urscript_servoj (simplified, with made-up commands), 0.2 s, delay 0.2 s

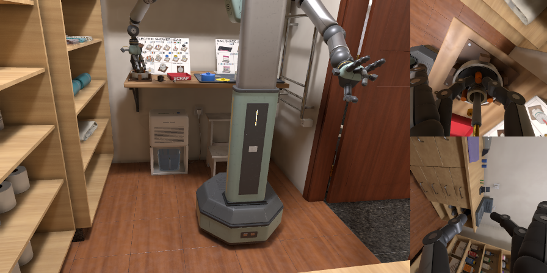R joints -42 24 -126 63 -4 -14 -58, -694 -149 1045, -92 25 -30, -32 -6 95, 44, tips 0 -31 145, 23 102 129, 0 30 147, -23 102 129. L joints 75 66 -107 51 -61 14 -69, 460 660 942, 0 -1 -100, 86 51 -1, 13, tips 0 16 145, 23 -95 136, 0 -15 147, -23 -94 136. Torso joints 914. Base. Camera -1508 470 1220, 92 -14 -37, -14 -99 4
right: servoj([-0.7273, 0.4252, -2.1918, 1.1016, -0.0666, -0.2446, -1.0172])
right: rq_move(167)
right: set_thumb([0.000, -0.031, 0.145])
right: set_index([0.023, 0.102, 0.129])
right: set_middle([0.000, 0.030, 0.147])
right: set_ring([-0.023, 0.102, 0.129])
left: servoj([1.3086, 1.1438, -1.8738, 0.8967, -1.0724, 0.2447, -1.2092])
left: rq_move(229)
left: set_thumb([0.000, 0.016, 0.145])
left: set_index([0.023, -0.095, 0.136])
left: set_middle([0.000, -0.015, 0.147])
left: set_ring([-0.023, -0.094, 0.136])
set_torso([0.914])
set_base([0.000, 0.000, 0.0000])

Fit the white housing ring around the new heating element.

right: servoj([-0.7272, 0.4254, -2.1918, 1.1027, -0.0668, -0.2455, -1.0169])
right: rq_move(166)
right: set_thumb([0.000, -0.032, 0.145])
right: set_index([0.023, 0.102, 0.130])
right: set_middle([0.000, 0.030, 0.146])
right: set_ring([-0.023, 0.102, 0.130])
left: servoj([1.3398, 1.1640, -1.8675, 0.9233, -1.1051, 0.2287, -1.2141])
left: rq_move(215)
left: set_thumb([0.000, 0.020, 0.144])
left: set_index([0.023, -0.099, 0.132])
left: set_middle([0.000, -0.018, 0.146])
left: set_ring([-0.023, -0.099, 0.132])
